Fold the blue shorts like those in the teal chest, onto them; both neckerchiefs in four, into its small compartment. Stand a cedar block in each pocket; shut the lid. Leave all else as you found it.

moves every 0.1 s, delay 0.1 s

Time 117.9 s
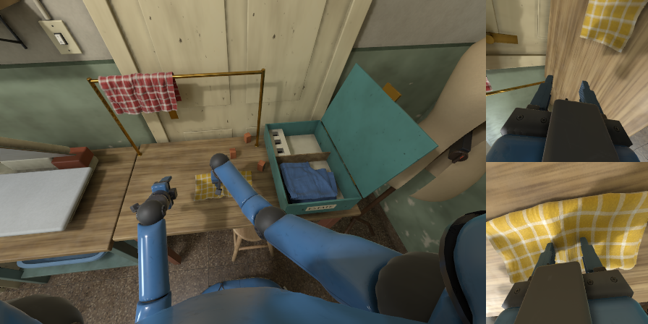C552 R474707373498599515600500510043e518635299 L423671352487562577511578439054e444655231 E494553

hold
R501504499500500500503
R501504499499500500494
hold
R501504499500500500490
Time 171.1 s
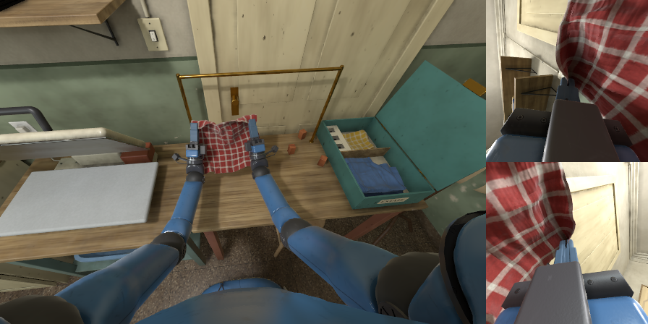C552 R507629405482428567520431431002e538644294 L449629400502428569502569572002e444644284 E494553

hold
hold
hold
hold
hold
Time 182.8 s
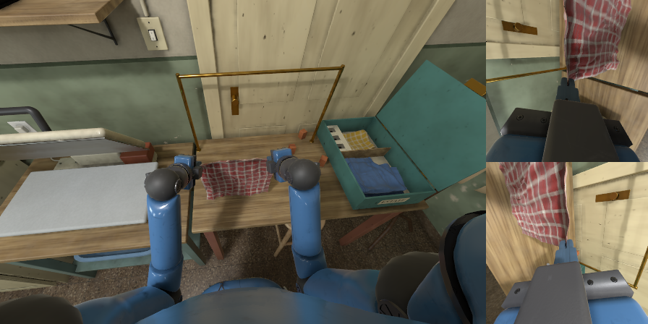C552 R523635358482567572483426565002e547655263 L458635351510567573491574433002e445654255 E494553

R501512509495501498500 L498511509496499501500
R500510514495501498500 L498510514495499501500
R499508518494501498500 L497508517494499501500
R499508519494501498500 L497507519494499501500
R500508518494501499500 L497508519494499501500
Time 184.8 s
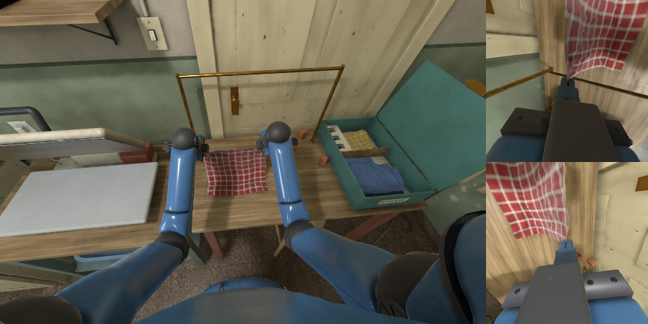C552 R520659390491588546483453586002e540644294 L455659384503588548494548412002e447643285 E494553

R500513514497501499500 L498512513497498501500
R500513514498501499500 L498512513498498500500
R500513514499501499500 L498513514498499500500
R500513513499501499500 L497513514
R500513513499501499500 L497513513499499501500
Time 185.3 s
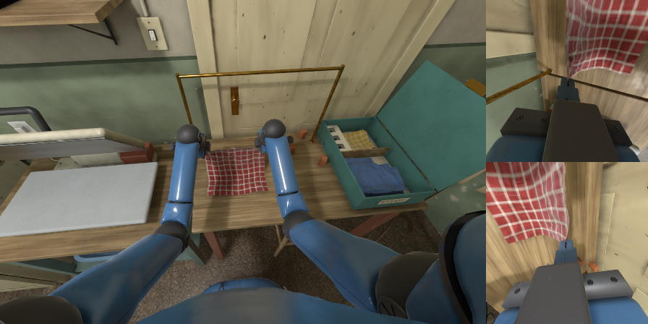C552 R519666398492590543484456588002e539641299 L454666392502590544496544410002e447640291 E494553

R500514513499501499500 L498513513499498501500
R500514513499501499500 L498514513499499500500
R500514513498501500500 L498514512499499500500
R500514512 L498513512499499500500
R501511510499501499500 L498511510
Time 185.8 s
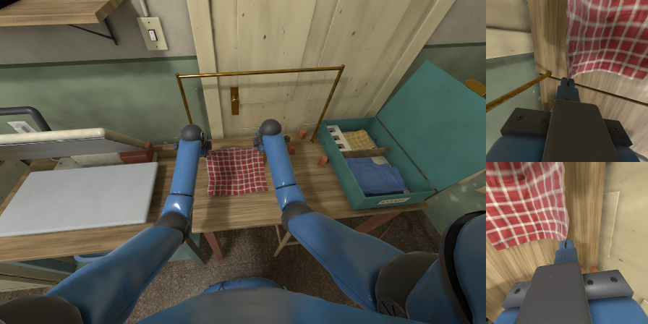C552 R518674405493591540485459590002e539637304 L454674399501591542498542409002e447636296 E494553

R501508507 L498507507499499500500
L498504503
L499501500500500501500
L499499500
hold
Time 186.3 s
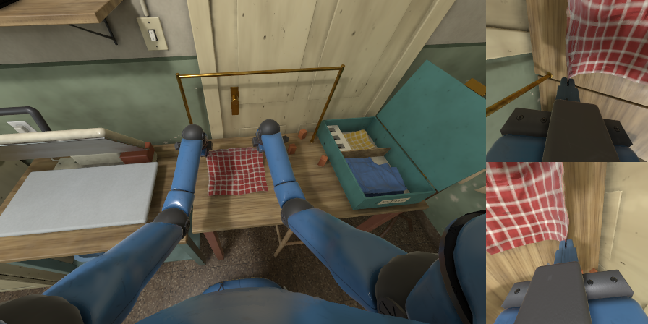C552 R518676407493591540485459590002e538636306 L453676401500591541498541409002e447635298 E494553

hold
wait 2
R502501497501500500500 L500499496501500500500
R503501493503500500500 L501500492503499500500
R504501487506500500500 L502501487506499500500
R504502484508501500500 L502501484507499500500
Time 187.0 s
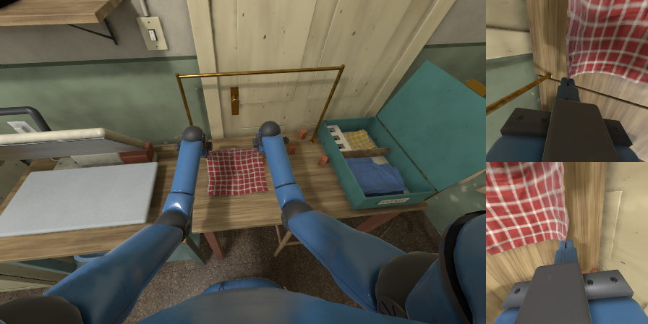C552 R519677404493590543485456589002e539640300 L454677398500590544499544410002e447639292 E494553

R504503483508501501500 L502502483507499500500
R503504483507500501500 L502503484507500500500
R503505484506500501500 L502505484506500500500
R503506485505501500500 L502507484506499500500
R504508484505501500500 L502508484505499500500
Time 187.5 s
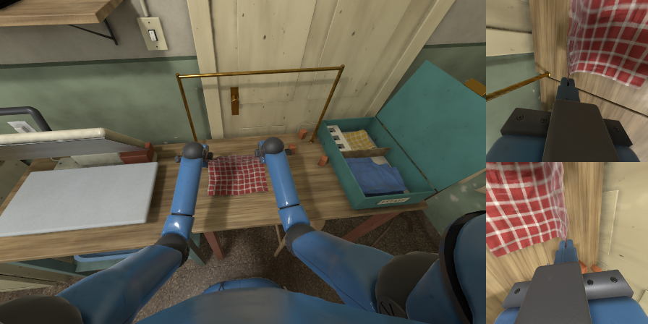C552 R520679396491584554487445582002e542648286 L455679390501584555499555416002e447647278 E494553

R504509484505500501500 L502508484505500500500
R503509484505500501500 L502508484505500500500
R503509485505501500500 L502509484505499501500
R503510485504501500500 L502510485505499501500
R503510486504501500500 L502511486504500500500
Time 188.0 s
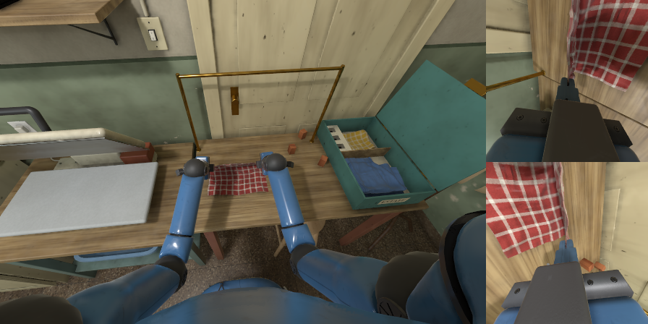C552 R522684387491578561488438577002e545652273 L457683381500578562500562422002e446652266 E494553

R503511487504500500500 L501511487504500500500
R503512487504500500500 L501511487504499500500
R503512487504501501500 L502512486504499500500
R503513487504501501500 L502513486504500500500
R502513487503500500500 L501513487503500500500
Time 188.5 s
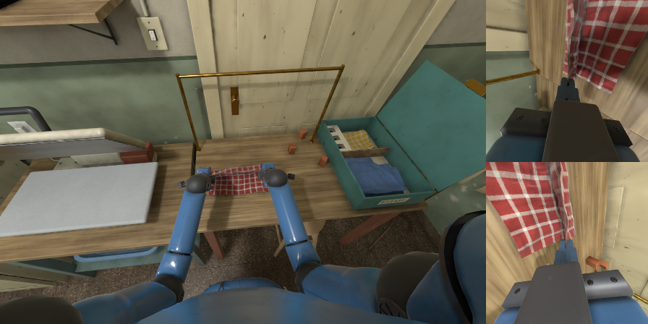C552 R523690380490574567489432573002e547655262 L458690374500574568501568426002e445654255 E494553

R502513487503500500500 L501512487503499500500
R502512487503501500500 L501512487503499501500
R502513486 L501513487
R502513486501501500500 L501513486501499500500
R502512487 L501512487
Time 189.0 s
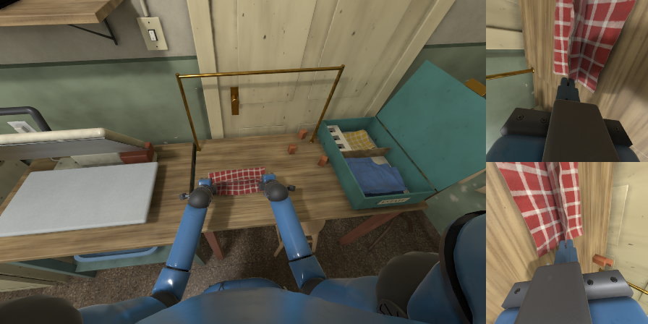C552 R524697373491571570490429570002e549655253 L459697367499571571501571429002e444655246 E494553

R502510489501500500500 L500510489501499500500
R501507493 L500507492
R501504496 L500504496
hold
hold
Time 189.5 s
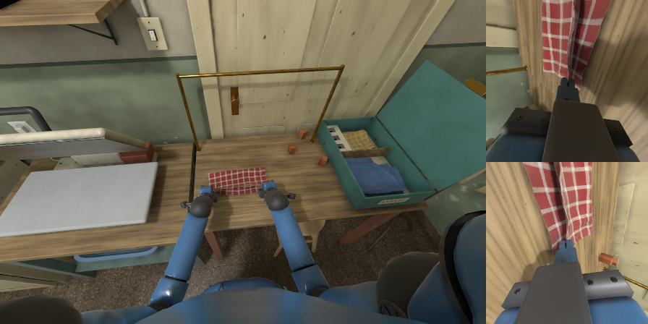C552 R524702368490570571490428569002e550655250 L459701363498570571502571430002e443655243 E494553

hold
R500495503 L500495502
R500490505 L499490504
R499485507 L499485506500501500500
R499483509499500500500 L499482509
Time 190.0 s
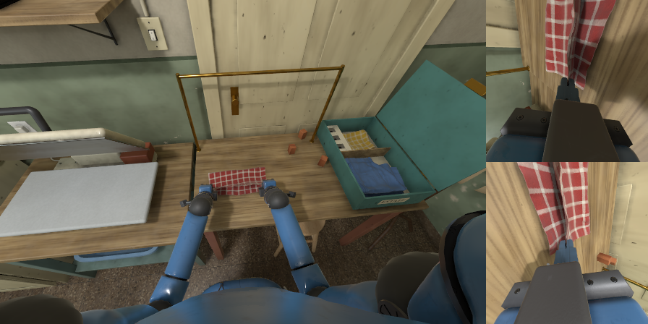C552 R524698370490570571490428569002e550655251 L459698364499570571502571430002e443655244 E494553

R499482510 L499481510499501500500
R499482511499500500500 L499481511
R499483512498500500500 L498482511498501501500
R499484512497500499500 L498483512497501501500
R499485513496500499500 L499483513496500500500
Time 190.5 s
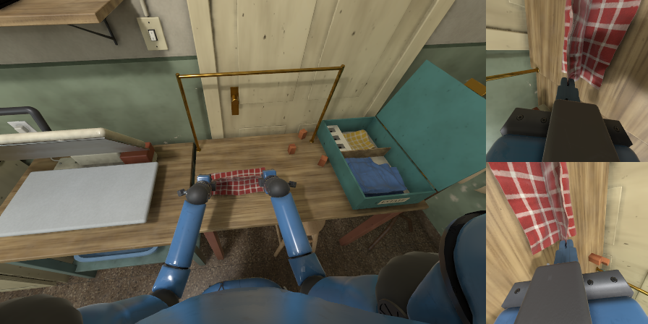C552 R523688376490573568490431572002e548655259 L458688370500572569500569428002e445655252 E494553

R499486514496500499500 L499484513496500500500
R499488515496500499500 L498485514496501500500
R499489515495500499500 L498487515495501500500
R499489515495500499500 L498488515495500500500
R499491516495500500500 L498490516495500500500
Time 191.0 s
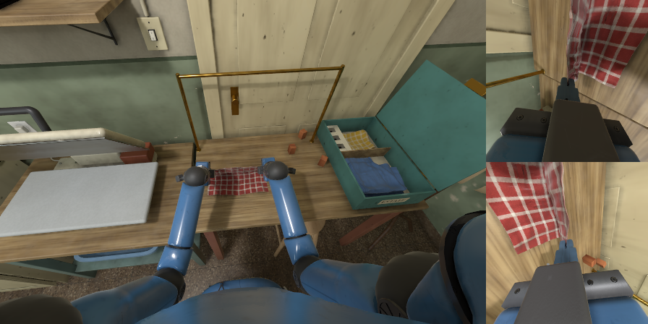C552 R522682384491578562488438577002e545653272 L458680378500578563499563422002e446652264 E494553

R499492517495500500500 L498491517495500500500
R499492517494500499500 L498491518494500500500
R499493517494500498500 L498493519494501500500
R499495518495500499500 L497495520495501500500
R498497518495500499500 L497496519495500500500
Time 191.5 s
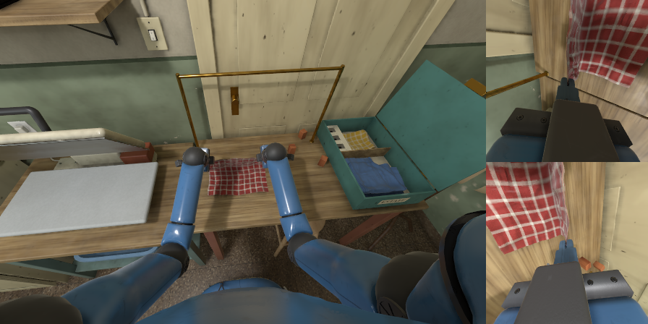C552 R521678394492584553488446583002e542648287 L457676389501584554498554416002e447646280 E494553

R498498518495500499500 L498497519494500500500
R499499518494500499500 L498498519494500500500
R499499517494499499500 L498499518495501501500
R500499514496499499500 L498499515496501501500
R500499510497500499500 L498499511497500500500
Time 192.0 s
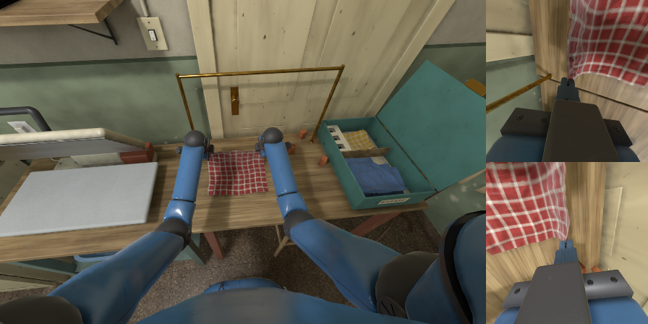C552 R521678403493589544486455588002e540640300 L456675398501589545497545411002e448638294 E494553

R500499505 L499499505
hold
L500499499500500500500
hold
hold
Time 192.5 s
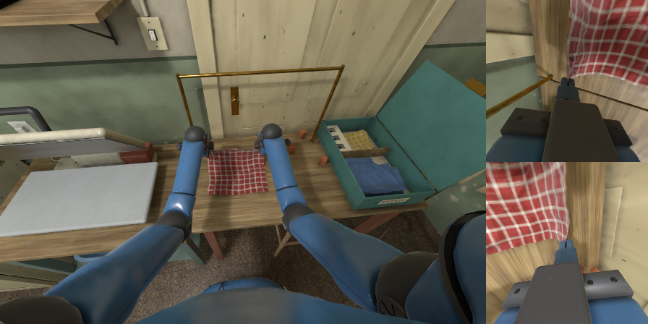C552 R520678405493590543486456589002e540639303 L456675400501590544497544410002e448636296 E494553

R501499496501500500500 L500500496
R501499492 L500499493501500500500
R501499487502500500500 L501498489502500500500
R502498483503500500500 L501498485503499500500
R502499482504500500500 L501499483503499500500
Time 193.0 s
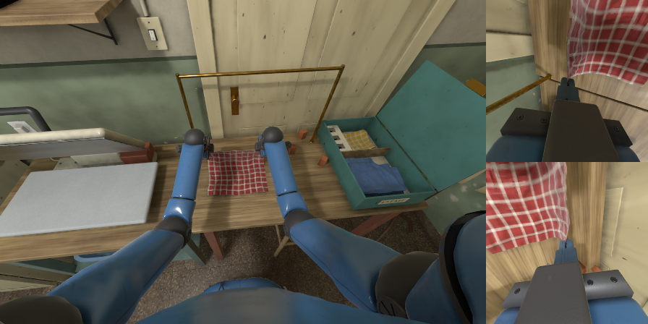C552 R521677400493589546486454588002e541642296 L456675396501589546498546411002e448640291 E494553

R502500483503501500500 L501499484503500500500
R502500484503501501500 L501500485503500500500
R501500485504500501500 L501501485504499500500
R501502485504500500500 L501502484504499500500
R502504485504500500500 L501503483504500500500
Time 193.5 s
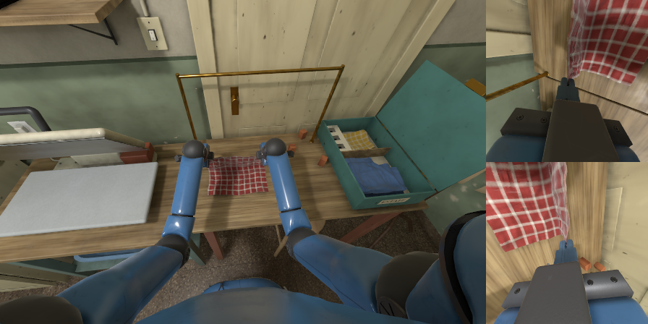C552 R522677391492585552487447584002e542648285 L457675387501585552499552415002e447646280 E494553

R502505485504500501500 L502505483504500500500
R502505485504500501500 L502506484504499500500
R502506486504501500500 L501506485505499500500
R501507487505501500500 L501507486505500500500
R501507487505500501500 L501508486504500500500
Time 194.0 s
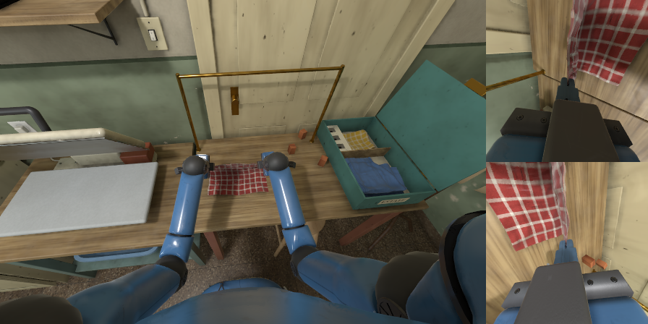C552 R522681383492580559488441580002e545652273 L458679378501580559499559420002e446651267 E494553

R502507487504500501500 L501508487504499500500
R502508488504500500500 L501509487504499500500
R501510488504501500500 L501510487504500500500
R501511488504501501500 L501511488504500501500
R501511489505500501500 L501512488505499501500
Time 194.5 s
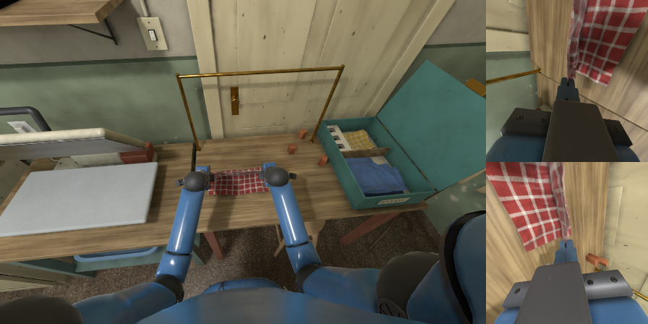C552 R523686377491576565489434575002e547655262 L458684371500576565500565424002e445654256 E494553

R502511490504500500500 L501513489504499500500
R501511490504500500500 L501513490504500500500
R501512491 L501513491503500500500
R501514492502501501500 L501514492502499500500
R501514493503501501500 L500515493502499500500
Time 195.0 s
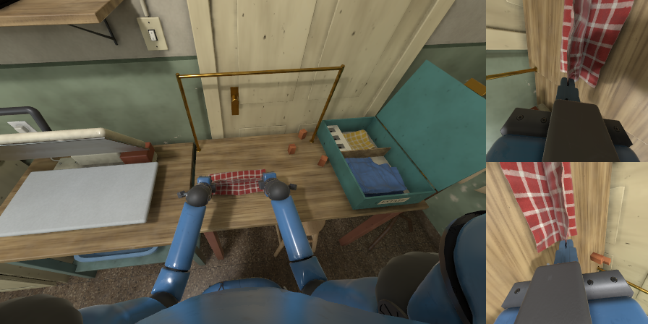C552 R523692372490571570490430571002e549655254 L459691366499571570501570429002e444655247 E494553

R501515492 L500516493502500500500
R501514494501500500500 L500516494502500500500
R501514495 L500515496501499500500
R501512496 L500513497
R501509498 L501510498
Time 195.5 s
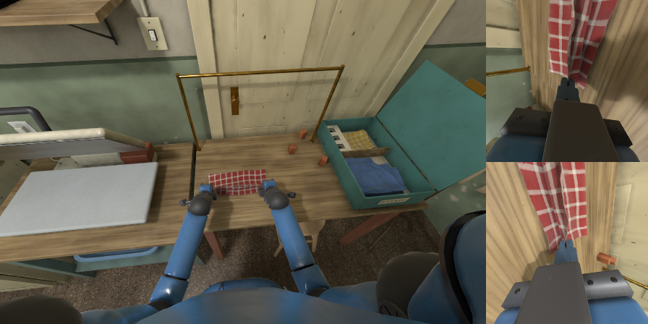C552 R524700368490570571491428569002e550655250 L459700363498570572501572430002e443655243 E494553

R500505499
L500501500
hold
hold
R500496503 L499496503
R500491507499500500500 L499491507499500500500
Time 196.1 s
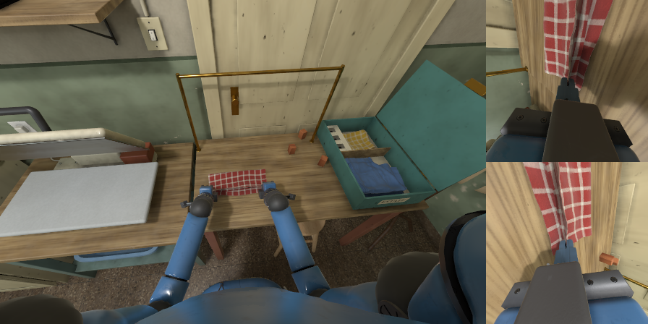C552 R524702368490570571491428569002e550655250 L459701363498570571501571430002e443655244 E494553

R499487512498500499500 L499487511498500500500
R499485515498500499500 L498484514497500499500
R499484516497500500500 L498483517
R499484516497500500500 L498484517498501500500
R498484516497500499500 L498484516496501500500
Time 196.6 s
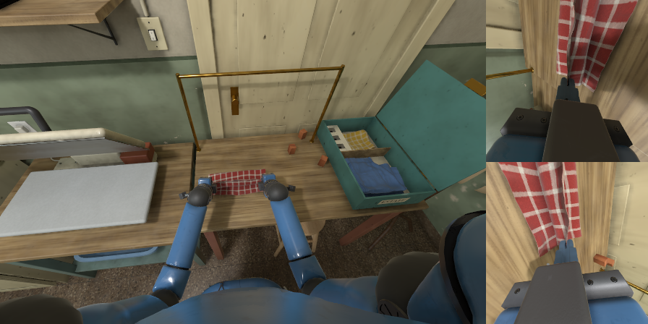C552 R523694375490573568490431572002e548655259 L458694370499572569502569428002e445655253 E494553

R498485516496500499500 L498484516496500500500
R499486516496500499500 L497484517496500500500
R499486516495500499500 L498485517495500500500
R499486517495500499500 L498485518495500500500
R499487517495500499500 L498486518495500500500
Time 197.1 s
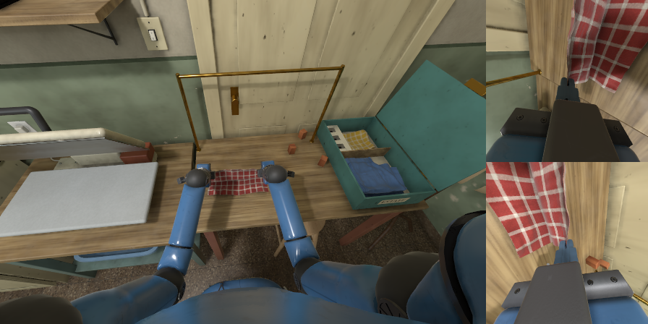C552 R522686384492578562489438577002e545653273 L458685380500578562501562422002e446652267 E494553

R499488517495500500500 L498487518495501500500
R499489518495500500500 L497488518495501500500
R498490519495500499500 L497489519494501500500
R498492519494499498500 L497490519493501500500
R499493520493499498500 L497492520493501501500
